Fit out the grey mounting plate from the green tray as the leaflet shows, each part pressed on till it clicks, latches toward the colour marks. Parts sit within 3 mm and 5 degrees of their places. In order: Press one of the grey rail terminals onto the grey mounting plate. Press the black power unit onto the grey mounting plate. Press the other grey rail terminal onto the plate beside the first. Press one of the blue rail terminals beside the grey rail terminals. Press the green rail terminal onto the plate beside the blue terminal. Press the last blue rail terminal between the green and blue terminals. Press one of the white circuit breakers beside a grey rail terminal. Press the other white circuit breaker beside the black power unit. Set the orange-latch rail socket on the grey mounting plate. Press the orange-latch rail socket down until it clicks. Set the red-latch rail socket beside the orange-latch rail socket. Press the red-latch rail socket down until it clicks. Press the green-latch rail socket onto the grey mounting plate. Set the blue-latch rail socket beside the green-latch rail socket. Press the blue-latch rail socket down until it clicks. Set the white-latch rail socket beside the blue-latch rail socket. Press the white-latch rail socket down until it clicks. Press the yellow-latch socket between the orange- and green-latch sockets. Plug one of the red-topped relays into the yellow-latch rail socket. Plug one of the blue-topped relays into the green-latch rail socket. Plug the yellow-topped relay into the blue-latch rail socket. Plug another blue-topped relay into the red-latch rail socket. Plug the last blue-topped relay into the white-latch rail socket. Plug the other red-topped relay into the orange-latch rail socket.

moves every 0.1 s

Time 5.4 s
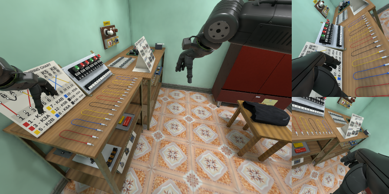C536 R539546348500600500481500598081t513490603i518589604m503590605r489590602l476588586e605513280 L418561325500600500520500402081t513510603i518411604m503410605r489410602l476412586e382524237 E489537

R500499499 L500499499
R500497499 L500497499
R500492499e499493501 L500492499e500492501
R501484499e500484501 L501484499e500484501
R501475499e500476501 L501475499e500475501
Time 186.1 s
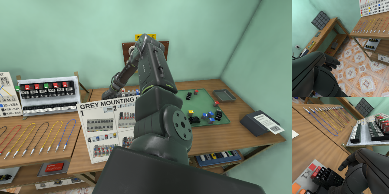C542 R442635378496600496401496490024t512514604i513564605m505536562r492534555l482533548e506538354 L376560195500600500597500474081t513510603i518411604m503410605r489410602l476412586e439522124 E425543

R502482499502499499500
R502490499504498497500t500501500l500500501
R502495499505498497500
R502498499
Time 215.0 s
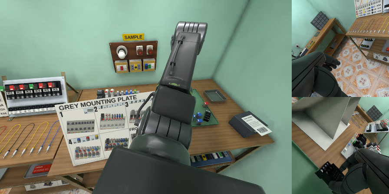C542 R530630377500600500404500474013t517522604i512557605m506537554r492534549l482534544e538526347 L376558195500600500597500474081t513510603i518411604m503410605r489410602l476412586e438521124 E425543

R477493502500464500500t499528489i505472488m500501498r500501499l500501499
R477495501500463500500
R477497501500463500500
R477498501499462500500
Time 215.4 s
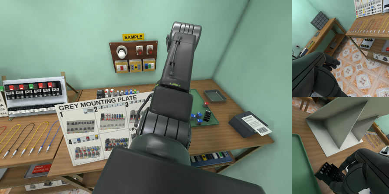C542 R523628377500600500422500437013t514522604i514558605m506538552r492535548l482535543e534527348 L376558195500600500597500474081t513510603i518411604m503410605r489410602l476412586e438521124 E425543

R476498501500462500500r500501499
R476499501500462500500
R476499501500463500500
R476499501500463500500
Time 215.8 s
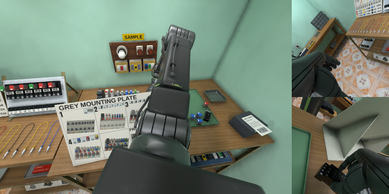C542 R516628378500600500450500413013t513522604i514558605m506538552r492536547l482535543e530531351 L376558195500600500597500474081t513510603i518411604m503410605r489410602l476412586e439521124 E425543

R476499502500463500500
R476499502500463500500
R476499502500463500500
R476499501500463500500e480509505
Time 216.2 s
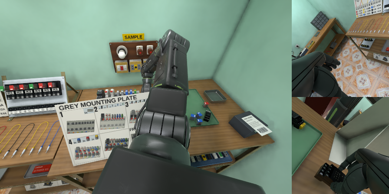C542 R508628379501600499490499400013t512522604i514558605m506538552r492536547l482535543e527536353 L376558195500600500597500474081t513510603i518411604m503410605r489410602l476412586e439521124 E425543

R476498502501463500500t504528489e469501505
R476499501500463500500e460497504
R475499500500463501500e456493502
R475500500500462501500e452489498
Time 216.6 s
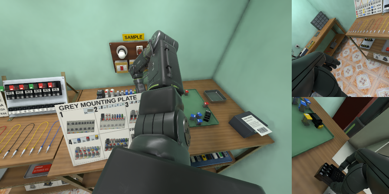C542 R499628380501600500536499407013t513522604i514558605m506538552r492536547l482535543e516536354 L376558195500600500597500474081t513510603i518411604m503410605r489410602l476412586e439521124 E425543

R475499500500462501500e445485494
R475499500500462500500e446487492
R475499499500462500500e454489491
R475500500500463500500
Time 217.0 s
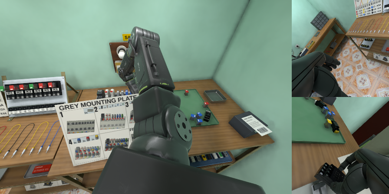C542 R491628380501600500571499430013t513522604i514558605m506538552r492536547l482535543e500532352 L376558195500600500597500474081t513510603i518411604m503410605r489410602l476412586e439521124 E425543

R476499500500463500500t505528489
R476499501500463500500
R476500501500462500500
R476501501500462500500
